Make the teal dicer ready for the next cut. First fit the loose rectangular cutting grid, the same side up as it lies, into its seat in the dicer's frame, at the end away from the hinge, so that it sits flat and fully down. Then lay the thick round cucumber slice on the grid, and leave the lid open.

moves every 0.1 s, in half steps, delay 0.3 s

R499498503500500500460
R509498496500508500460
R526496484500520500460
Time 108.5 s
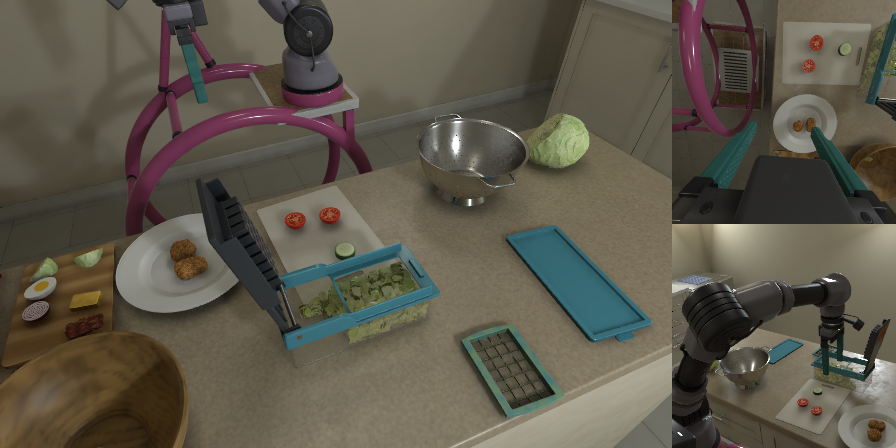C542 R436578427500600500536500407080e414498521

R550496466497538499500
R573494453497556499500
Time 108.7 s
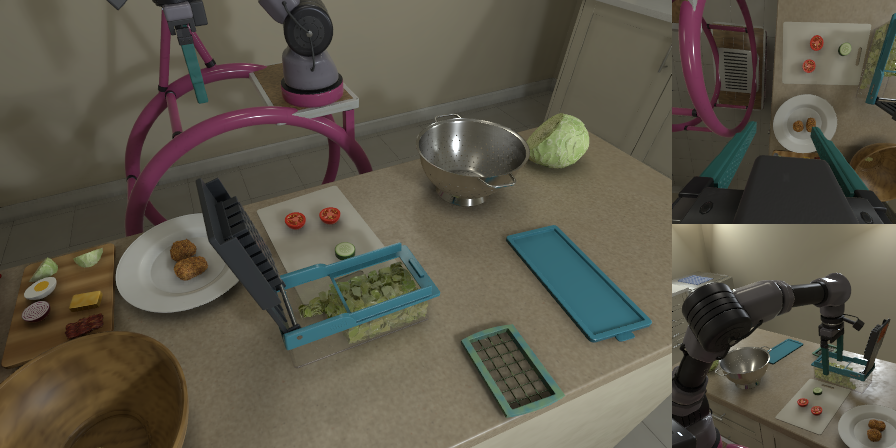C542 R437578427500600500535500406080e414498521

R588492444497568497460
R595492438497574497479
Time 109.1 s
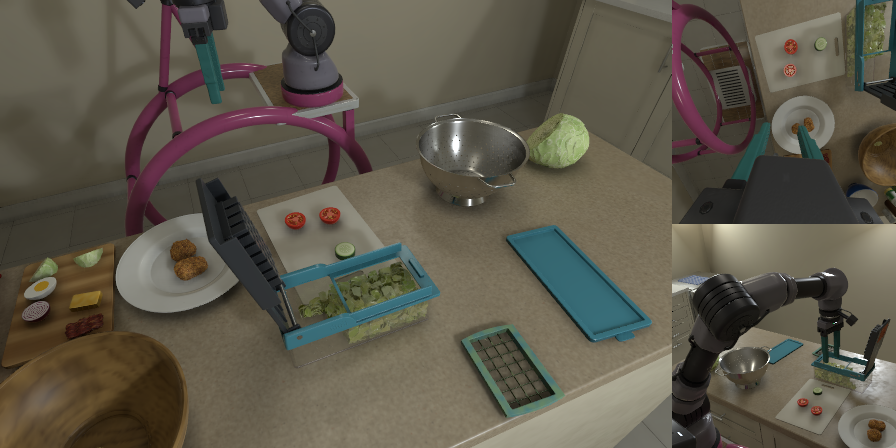C542 R449577419500600499504499400025e419497513

R595502438496574495500
R595506438496574495500
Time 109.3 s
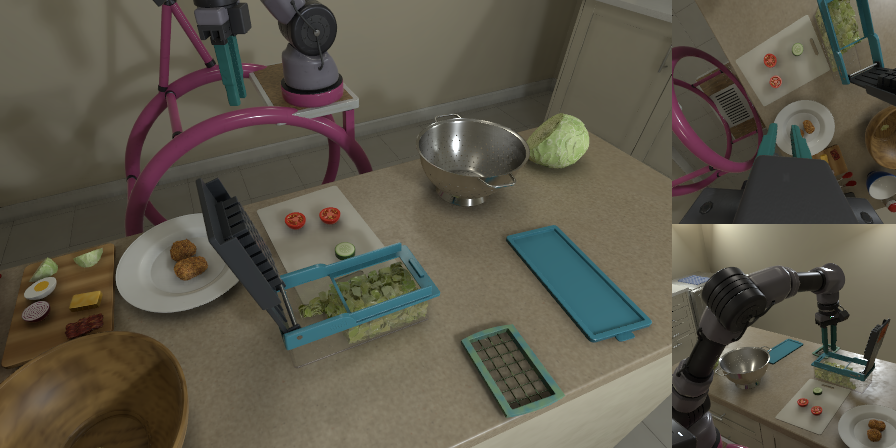C542 R459576412501600498477498403019e424496506

R593514439497574495500
R593522439497572495500
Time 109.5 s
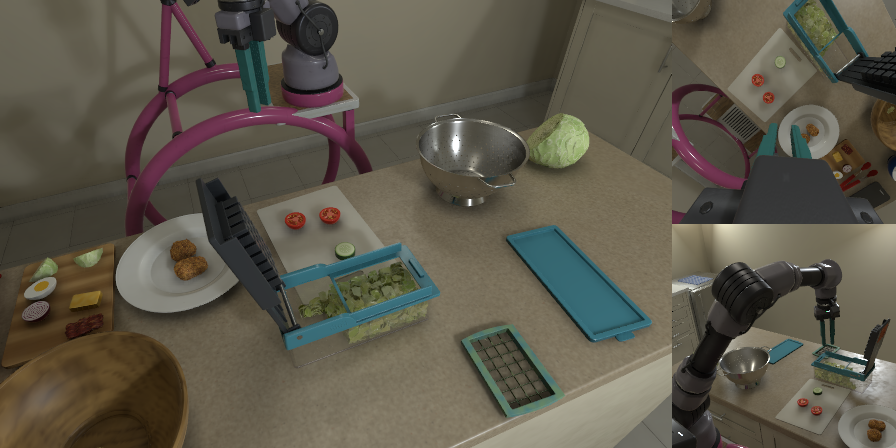C542 R469577406501600497451498413019e430496498

R589530441497570495500
R590536443497570495500
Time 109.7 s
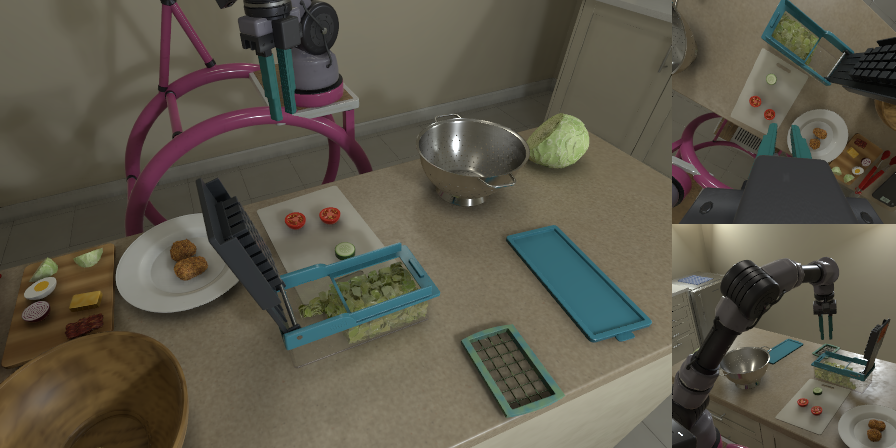C542 R480578399501600495430498429019e436497490

R588544442497570493500
R584550443497566493500
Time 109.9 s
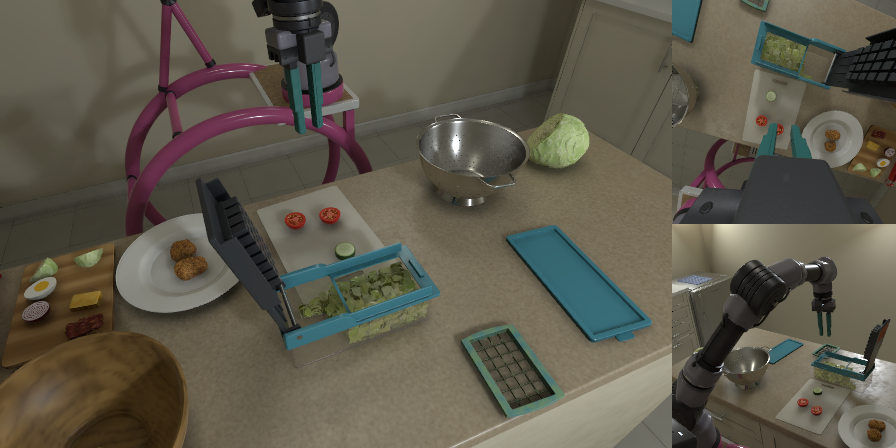C542 R489580392502600495414499449019e442499482

R579556448497564495500
R578562449497562495500
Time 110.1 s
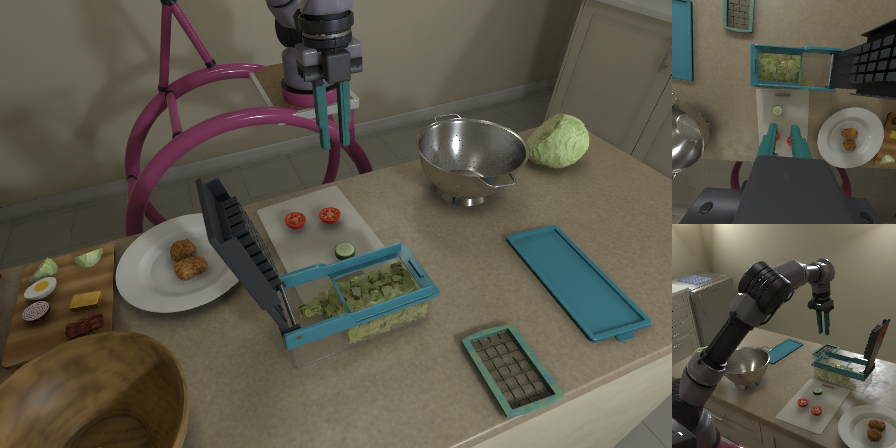C542 R499585386502600494404500473019e448503474

R574568450497560495500e544564433
R570572452497556493500e541568437
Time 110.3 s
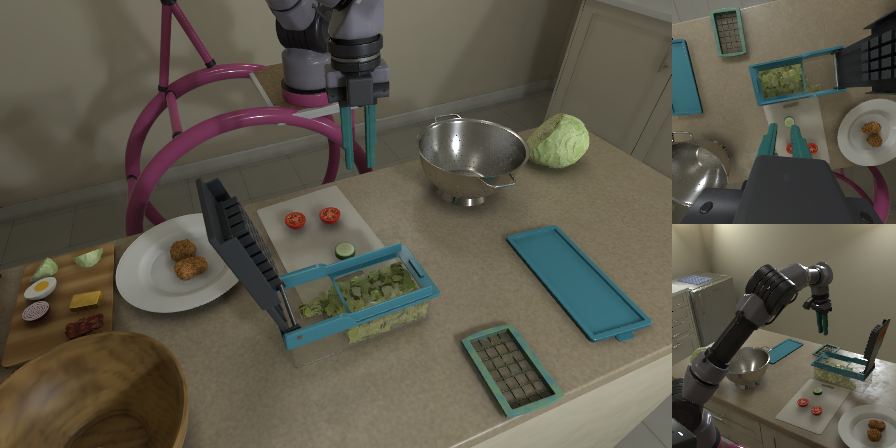C542 R508591380503600493400502496019e453507467

R571574454497556493500e542574439
R572572456497556493500e548578442
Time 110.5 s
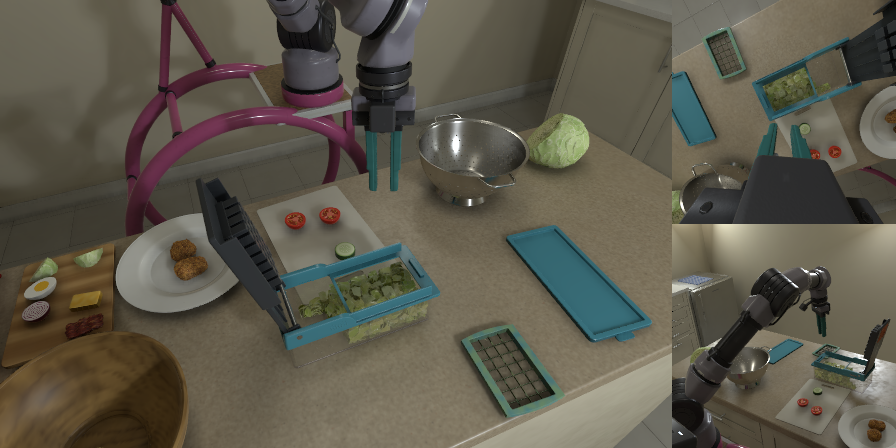C542 R516598374502600492402504519019e460512460

R571574454498556492500e554582446
R571574454498554492500e556588450
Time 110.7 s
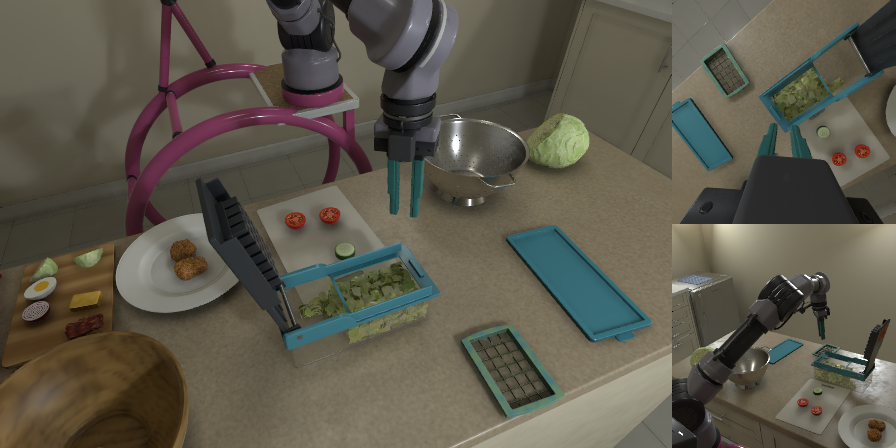C542 R522604370503600491406506533019e464520453

R569574453498554492500e564590457
R567576454498554492500e574588466
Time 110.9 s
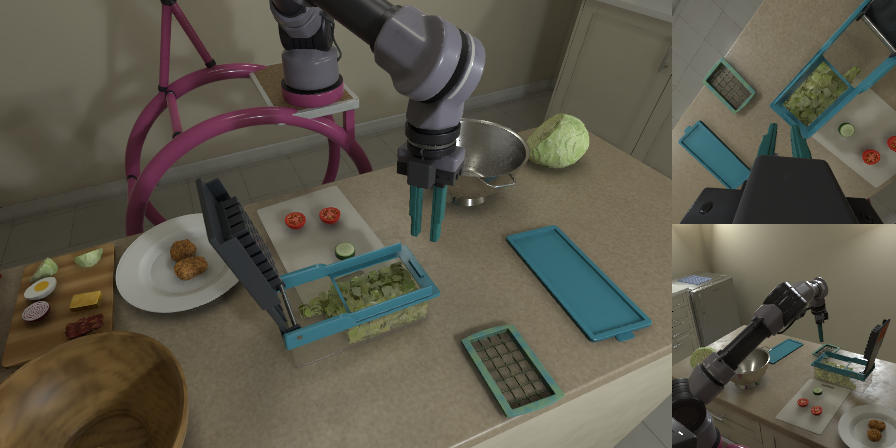C542 R532614364503599490418508556019e469528447

R564576457497550493500e578584473
R556574463497544495500
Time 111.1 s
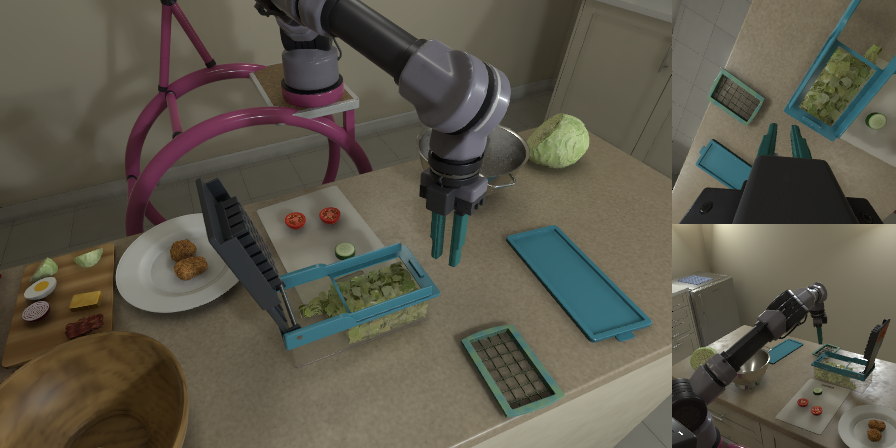C542 R540622359504599489430510571019e476537442

R544566471497536495500
R532556479498528496500
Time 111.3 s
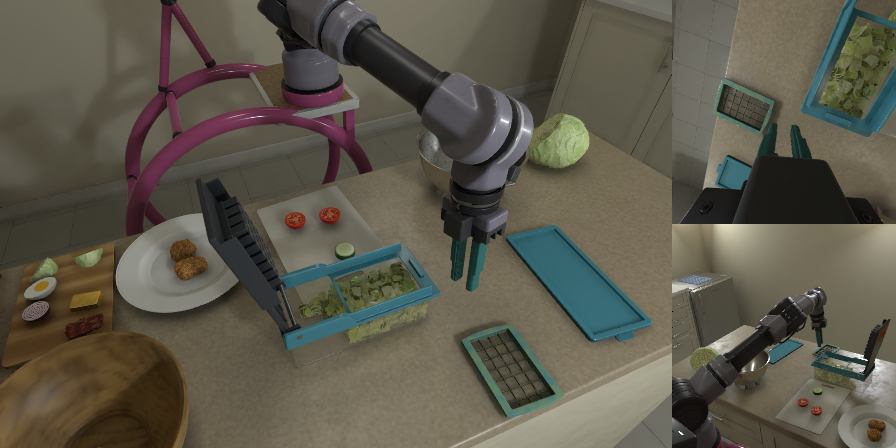C542 R547630354504599488446512583019e483546438

R520542486498518496500
R512528492499510498500
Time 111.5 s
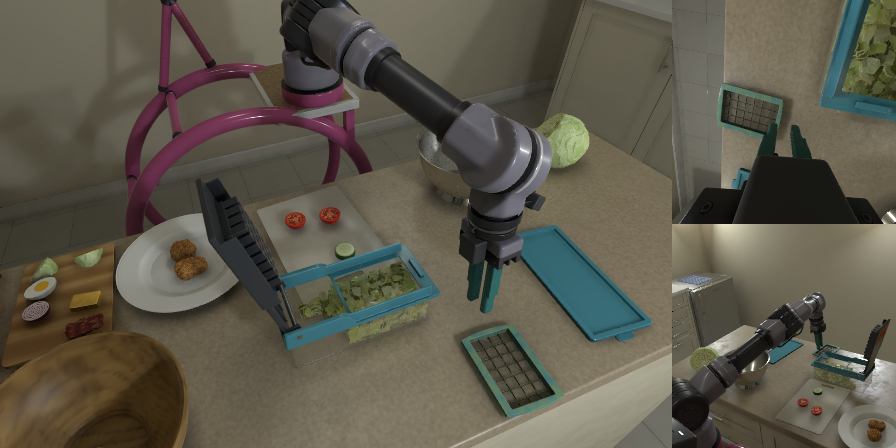C542 R552637351504599488456513589019e492555436

R503514497
R500504500
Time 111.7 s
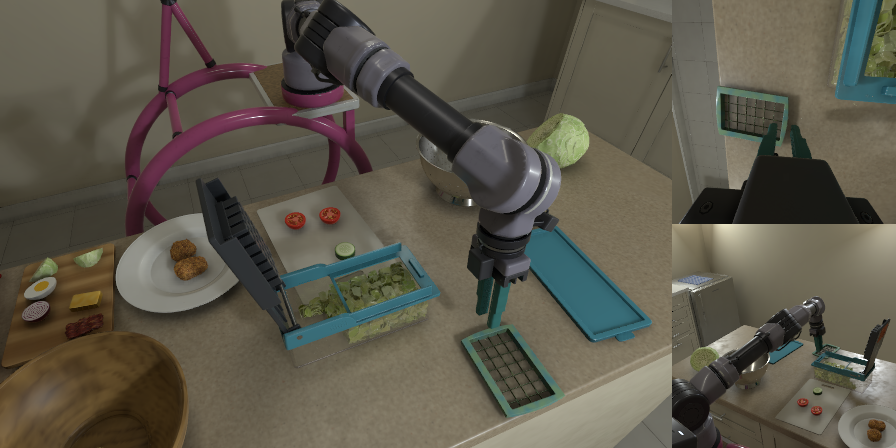C542 R556644349504599487468513594019e497561435

hold
hold
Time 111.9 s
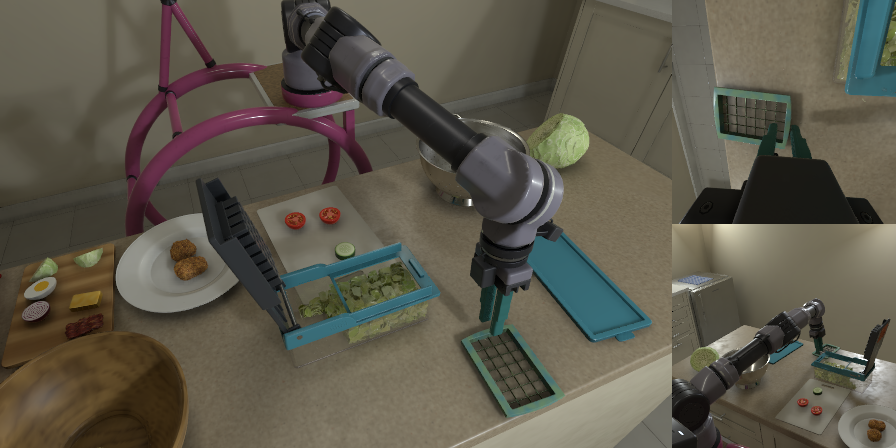C542 R557647348504599487471514595019e499565435

hold
hold
hold
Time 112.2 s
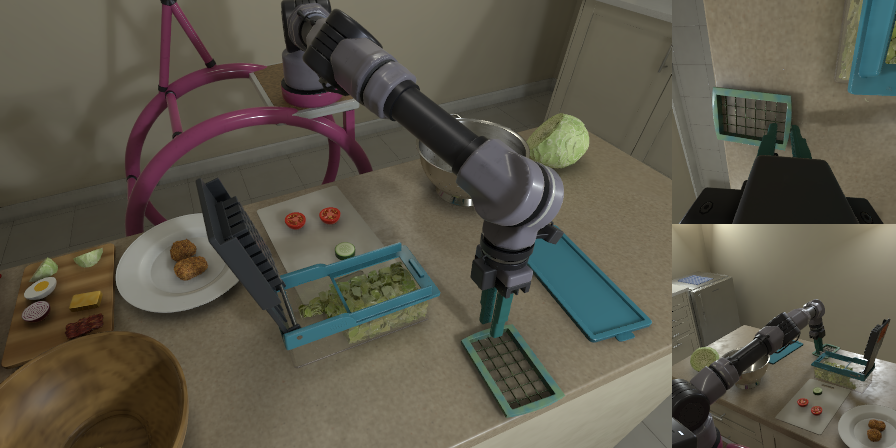C542 R557648348504599487471514595019e500566435

hold
R497494503
hold
R496494502
hold
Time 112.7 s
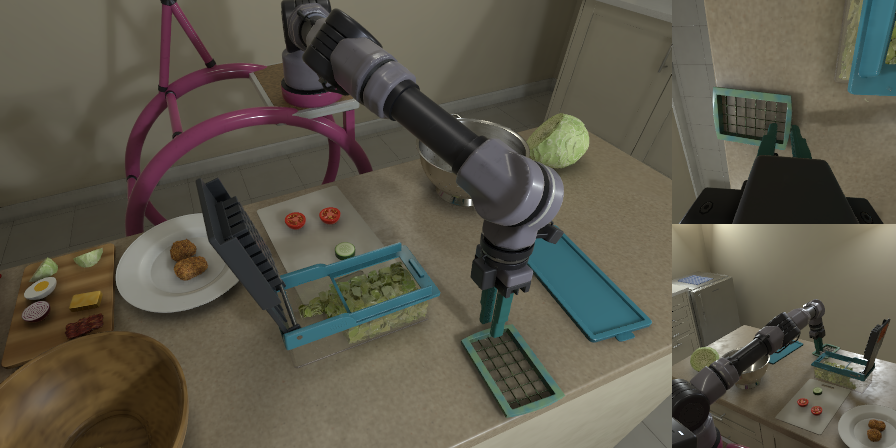C542 R557647348504599487471514595019e500566435

hold
R497502503
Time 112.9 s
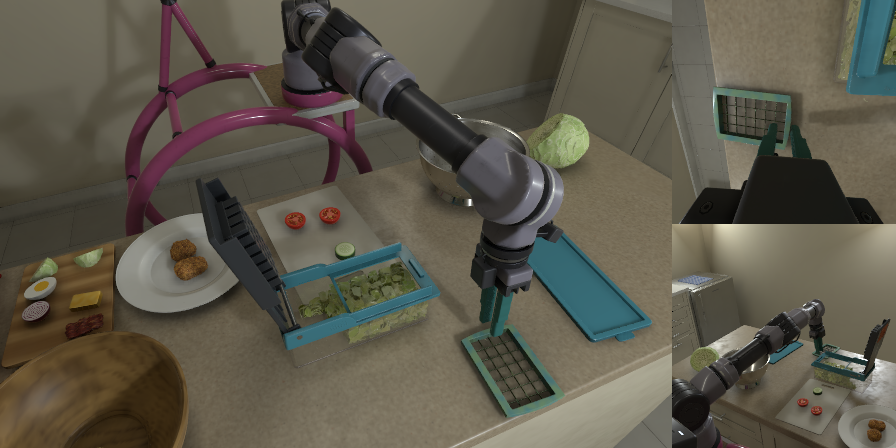C542 R557647348504599487471514595019e500565435

R498508505
R498516505
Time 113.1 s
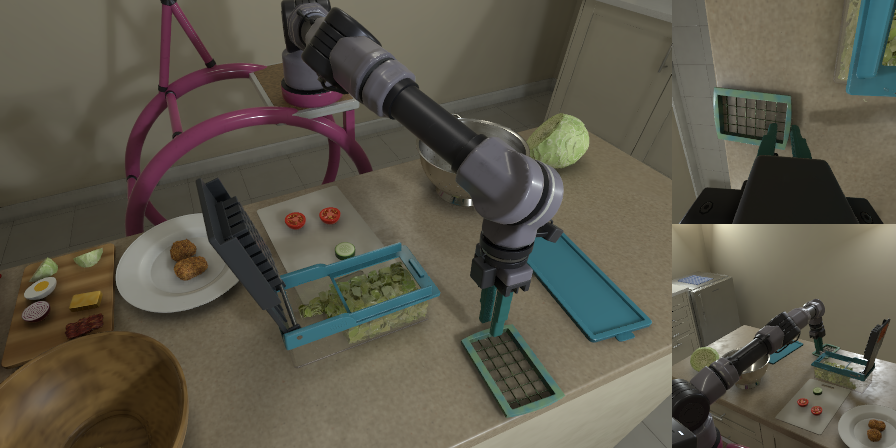C542 R557647348504599487471514595019e500565435

R498522505
R498522505
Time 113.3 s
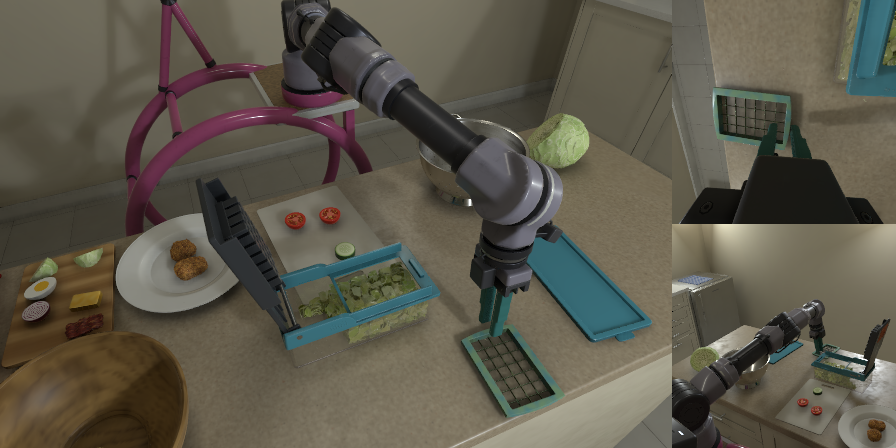C542 R557648348504599487471514595019e500565435

R497514503
hold
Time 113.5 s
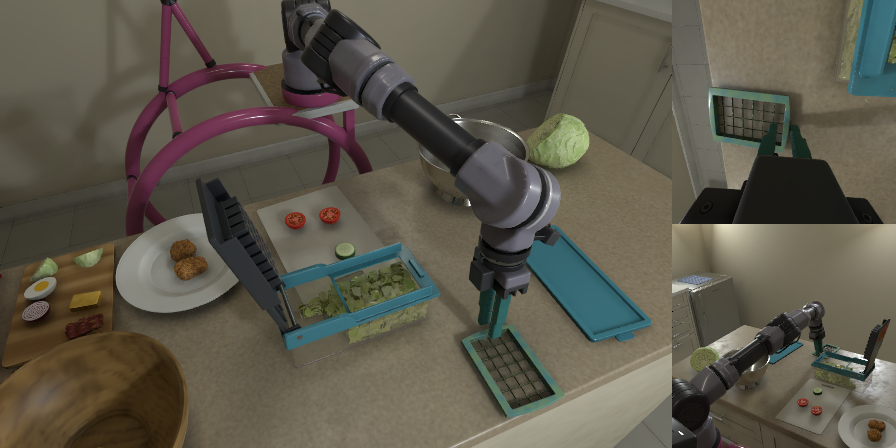C542 R557650348504599487471514595019e499566435

R496500502
R499498503500500500481
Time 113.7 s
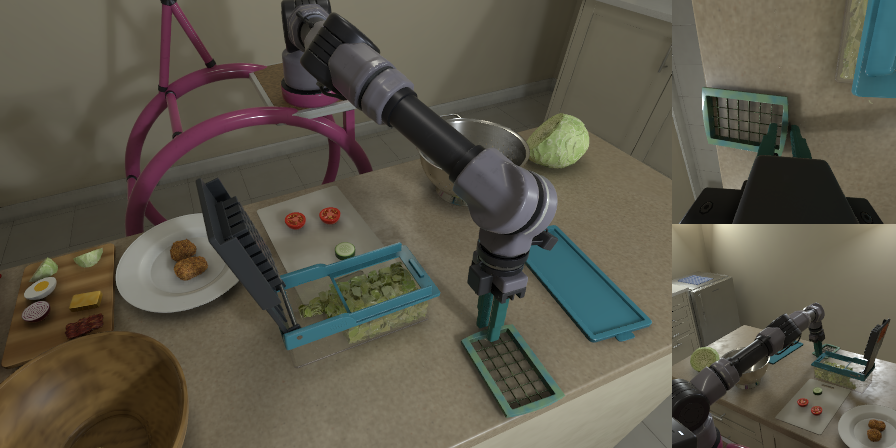C542 R557652349504599487471514595019e499567434

hold
hold
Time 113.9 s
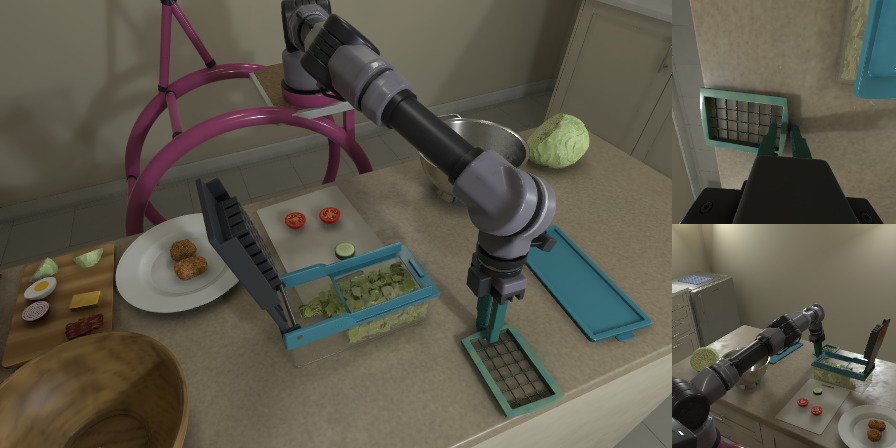C542 R557653349504599487471514595019e499567434

hold
hold
